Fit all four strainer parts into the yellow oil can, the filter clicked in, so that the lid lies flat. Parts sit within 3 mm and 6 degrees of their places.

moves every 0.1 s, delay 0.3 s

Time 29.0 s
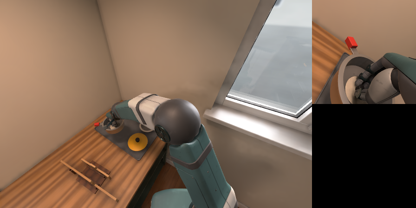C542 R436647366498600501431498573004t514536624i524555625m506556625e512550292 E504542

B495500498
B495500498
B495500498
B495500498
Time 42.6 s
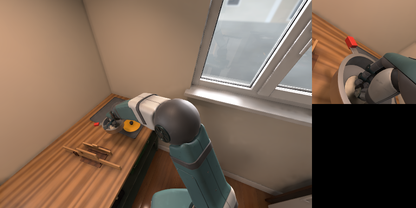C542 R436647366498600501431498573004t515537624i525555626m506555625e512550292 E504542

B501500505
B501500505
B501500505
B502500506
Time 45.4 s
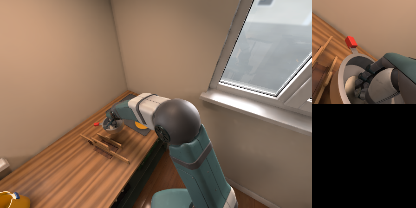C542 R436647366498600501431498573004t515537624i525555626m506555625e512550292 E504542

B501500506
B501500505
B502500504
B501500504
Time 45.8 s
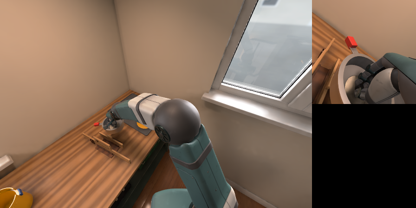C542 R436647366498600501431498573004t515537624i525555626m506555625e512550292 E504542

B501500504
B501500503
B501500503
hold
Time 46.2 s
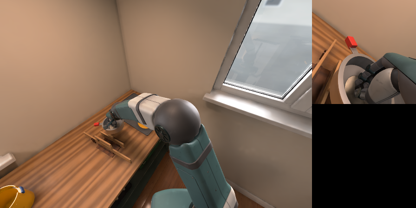C542 R436647366498600501431498573004t515537624i525555626m506555625e512550292 E504542

Rt499515494m500492496
hold
hold
B500500501
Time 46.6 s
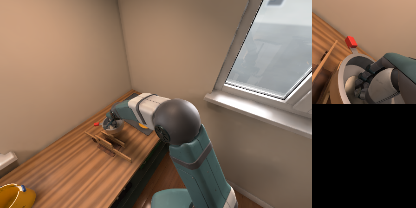C542 R436647366498600501431498573004t515537624i525555626m506555625e512550292 E504542

hold
B501500503
B501500503
B501500504
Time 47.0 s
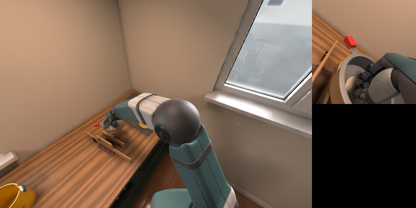C542 R436647366498600501431498573004t514537624i525555626m507556625e512550292 E504542

B501500504
B501500505
B501500505
B502500506
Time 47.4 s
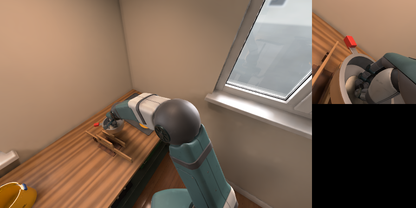C542 R436647366498600501431498573004t514537624i525555626m507556625e512550292 E504542

B502500507
B502500507
B502500507
Rt501515495 B502500507
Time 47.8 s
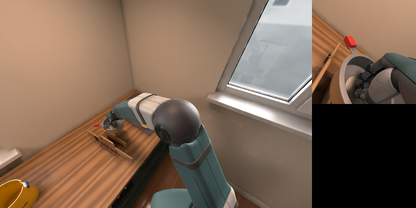C542 R436647366498600501431498573004t514537624i525555626m507556625e512550292 E504542

B502500508
B502500508
B502500509
B502500509
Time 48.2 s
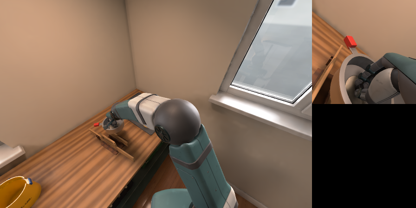C542 R436647366498600501431498573004t514537624i525555626m507556625e512550292 E504542

B502500509
B502500509
B503500509
B503500510
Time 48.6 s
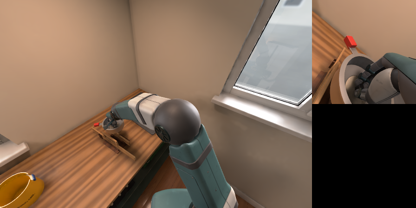C542 R436647366498600501431498573004t514537624i525555626m507556625e512550292 E504542

B503500510
B502500509
B502500509
B502500509
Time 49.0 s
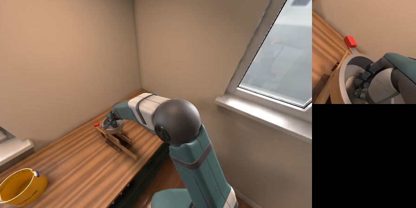C542 R436647366498600501431498573004t514537624i525555626m507556625e512550292 E504542

B502500509
B502500509
B503500509
B503500509
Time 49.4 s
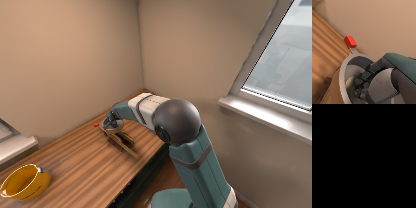C542 R436647366498600501431498573004t514537624i525555626m507556625e512550292 E504542

B502500508
B501500507
B502500507
B502500507
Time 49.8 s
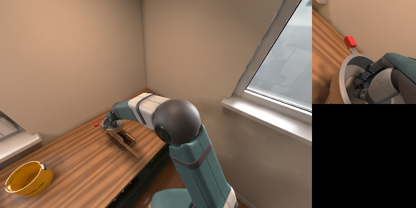C542 R436647366498600501431498573004t514537624i525555626m507556625e512550292 E504542

Rt502515495m499491496 B502500507
B501500506
B501500505
B501500504
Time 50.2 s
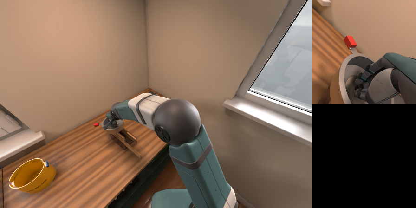C542 R436647366498600501431498573004t514537624i525555626m507556625e512550292 E504542

B501500504
B501500504
B501500503
B501500502
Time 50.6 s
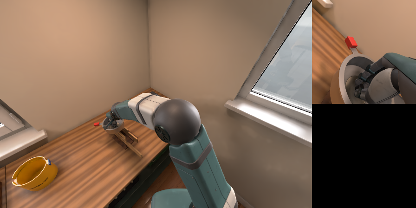C542 R436647366498600501431498573004t514537624i525555626m506556625e512550292 E504542

hold
B500500501
hold
hold
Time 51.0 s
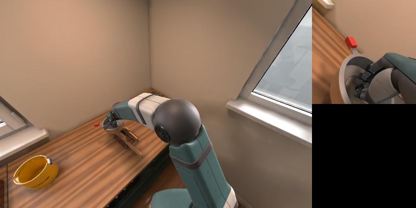C542 R436647366498600501431498573004t514537624i525555626m506556625e512550292 E504542

B500500501
hold
B501500503
B501500503
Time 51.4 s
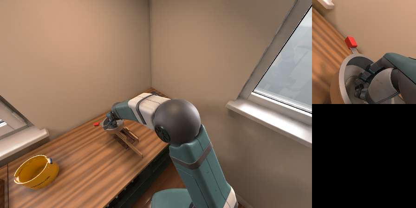C542 R436647366498600501431498573004t514537624i525555626m506556625e512550292 E504542

B501500504
B501500504
B502500505
B502500506
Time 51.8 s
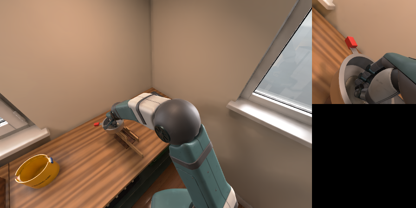C542 R436647366498600501431498573004t514537624i525555626m506556625e512550292 E504542

B502500506
B501500507
B501500507
B502500508
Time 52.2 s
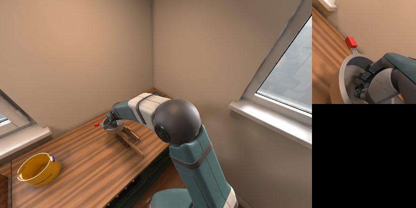C542 R436647366498600501431498573004t514537624i525555626m506556625e512550292 E504542

B502500508
B502500508
B502500508
B503500508
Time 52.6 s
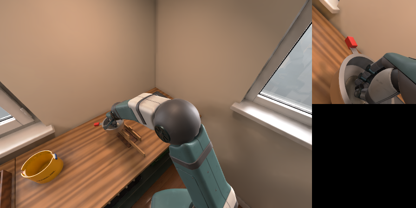C542 R436647366498600501431498573004t514537624i525555626m506556625e512550292 E504542

B503500509
B502500509
B502500510
B502500509
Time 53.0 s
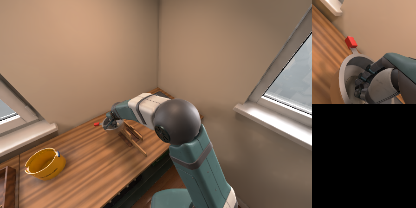C542 R436647366498600501431498573004t514537624i525555626m506556625e512550292 E504542

B503500509
B503500509
B502500510
B502500510
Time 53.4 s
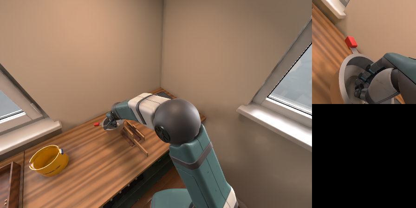C542 R436647366498600501431498573004t514537624i525555626m506556625e512550292 E504542

B502500509
B503500509
B502500508
B502500508
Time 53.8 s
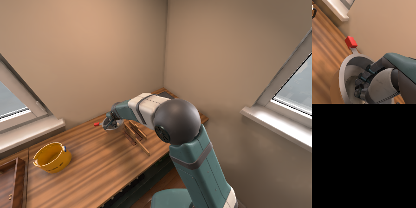C542 R436647366498600501431498573004t514537624i525555626m506556625e512550292 E504542

B502500508
B502500508
B502500508
B502500507
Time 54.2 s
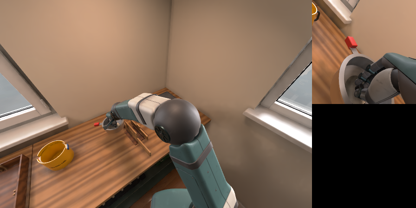C542 R436647366498600501431498573004t514537624i525555626m506556625e512550292 E504542

B502500506
B501500505
B501500505
B501500505
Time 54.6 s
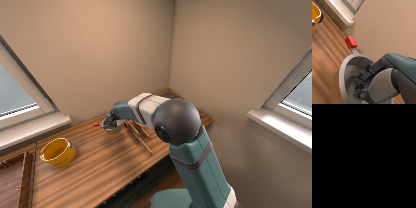C542 R436647366498600501431498573004t514537624i525555626m506556625e512550292 E504542

B501500504
B501500504
hold
B501500502
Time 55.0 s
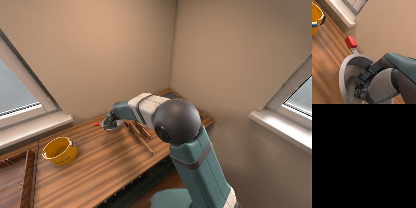C542 R436647366498600501431498573004t514537624i525555626m506556625e512550292 E504542

B501500501
hold
hold
B500500501
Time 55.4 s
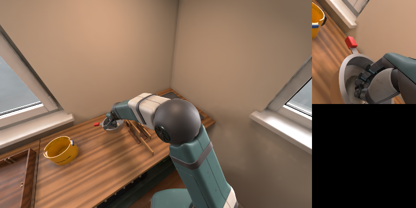C542 R436647366498600501431498573004t514537624i525555626m506556625e512550292 E504542

hold
B500500502
B500500503
B501500504
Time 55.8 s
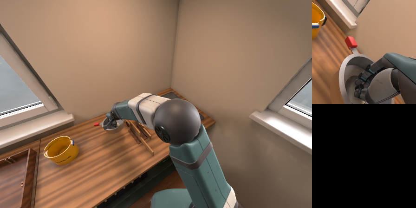C542 R436647366498600501431498573004t514537624i525555626m506556625e512550292 E504542

B501500504
B501500504
B501500505
B502500506
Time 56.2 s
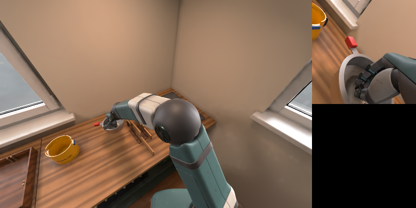C542 R436647366498600501431498573004t514537624i525555626m506556625e512550292 E504542

B502500506
B502500506
B501500507
B502500508
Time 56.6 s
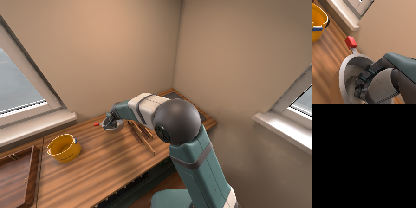C542 R436647366498600501431498573004t514537624i525555626m506556625e512550292 E504542

B502500508
B502500508
B502500508
B502500509
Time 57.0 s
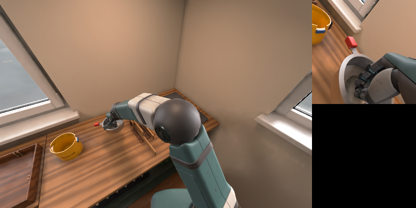C542 R436647366498600501431498573004t514537624i525555626m506556625e512550292 E504542

B502500509
B503500509
B503500509
B503500510
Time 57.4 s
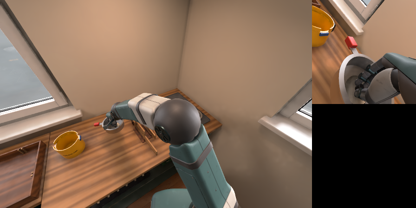C542 R436647366498600501431498573004t514537624i525555626m506556625e512550292 E504542

B502500510
B502500509
B502500509
B503500509
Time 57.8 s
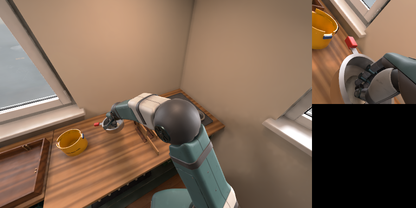C542 R436647366498600501431498573004t514537624i525555626m506556625e512550292 E504542

B503500509
B502500509
B502500509
B502500509
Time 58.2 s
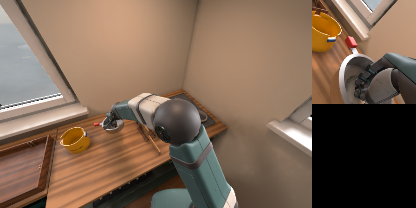C542 R436647366498600501431498573004t514537624i525555626m506556625e512550292 E504542

B502500508
B502500507
B502500507
B502500507
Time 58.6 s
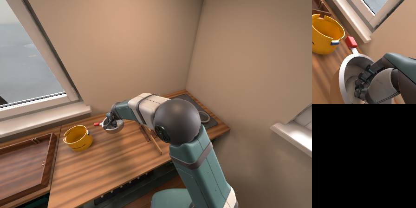C542 R436647366498600501431498573004t514537624i525555626m506556625e512550292 E504542

B501500507
B501500506
B501500505
B502500504
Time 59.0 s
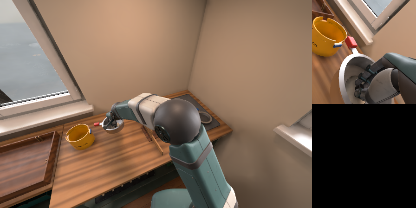C542 R436647366498600501431498573004t514537624i525555626m506556625e512550292 E504542

B501500504
B501500504
B501500503
B501500502
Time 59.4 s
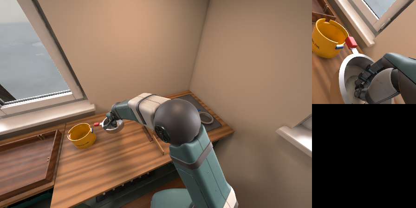C542 R436647366498600501431498573004t514537624i525555626m506556625e512550292 E504542

B500500502
hold
hold
hold
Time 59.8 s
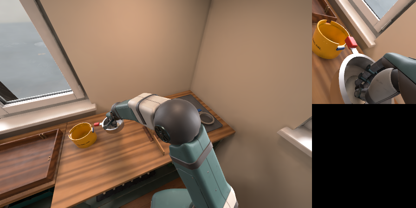C542 R436647366498600501431498573004t514537624i525555626m506556625e512550292 E504542

B501500500
B501500501
B501500502
B501500503
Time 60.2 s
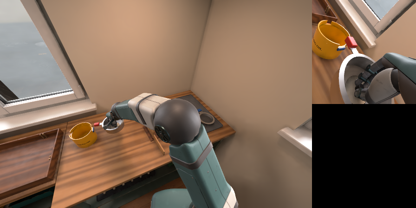C542 R436647366498600501431498573004t514537624i525555626m506556625e512550292 E504542

B501500504
B501500505
B501500505
B501500506
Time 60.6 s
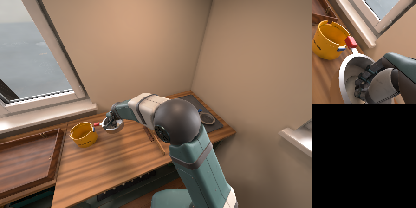C542 R436647366498600501431498573004t514537624i525555626m506556625e512550292 E504542

B501500506
B502500507
B502500507
B502500507
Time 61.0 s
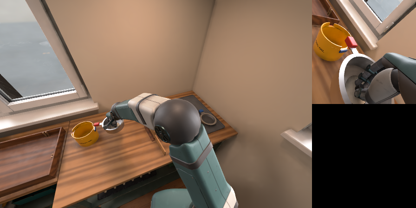C542 R436647366498600501431498573004t514537624i525555626m506556625e512550292 E504542

B502500507
B502500508
B502500509
B502500509
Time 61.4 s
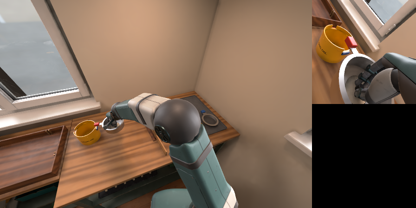C542 R436647366498600501431498573004t514537624i525555626m506556625e512550292 E504542

B502500509
B502500509
B503500509
B503500509
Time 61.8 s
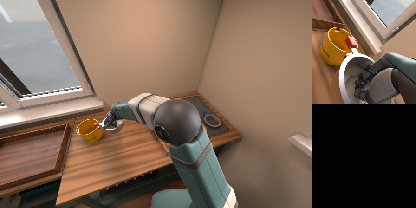C542 R436647366498600501431498573004t514537624i525555626m506556625e512550292 E504542

B503500510
Rt503514495 B502500510
B502500510
B502500509
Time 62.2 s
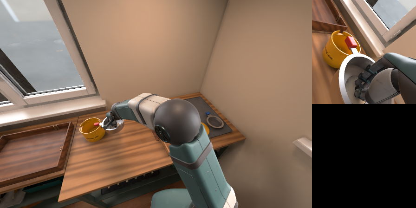C542 R436647366498600501431498573004t514537624i525555626m506556625e512550292 E504542

B503500509
B503500509
B502500509
B502500508
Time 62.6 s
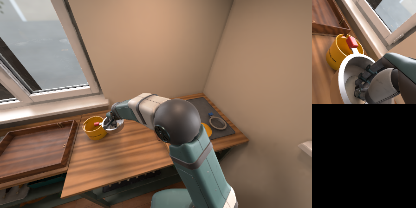C542 R436647366498600501431498573004t515537624i525555626m506555625e512550292 E504542

B502500508
B502500508
B502500507
B502500507
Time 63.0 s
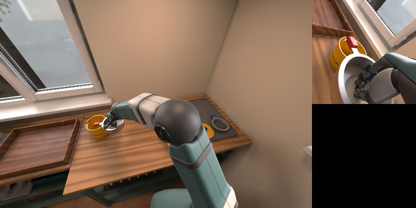C542 R436647366498600501431498573004t515537624i525555626m506555625e512550292 E504542

B502500506
B501500506
B501500505
B501500505
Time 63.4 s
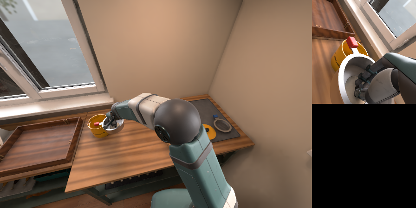C542 R436647366498600501431498573004t515537624i525555626m506555625e512550292 E504542

B501500505
B501500504
B501500503
Rt501514495m500492496 B501500502
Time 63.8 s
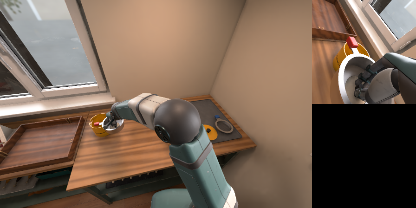C542 R436647366498600501431498573004t515537624i525555626m506555625e512550292 E504542

hold
B500500501
B500500502
B502500508
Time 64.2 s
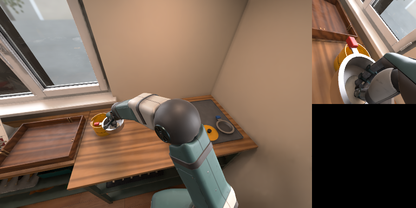C542 R436647366498600501431498573004t515537624i525555626m506555625e512550292 E504542

B504500516
B505500519
hold
hold
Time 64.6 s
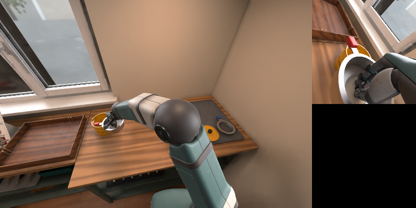C542 R436647366498600501431498573004t515537624i525555626m506555625e512550292 E504542

hold
hold
hold
R496499505
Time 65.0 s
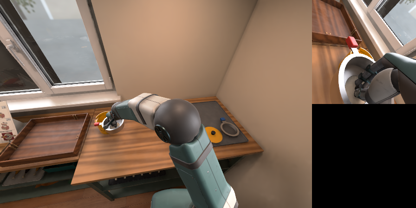C542 R436647366498600501431498573004t515537624i525555626m506555625e512550292 E504542

R489499511500501501500
R478500522
R468501532500502502500
R460503541499503503500
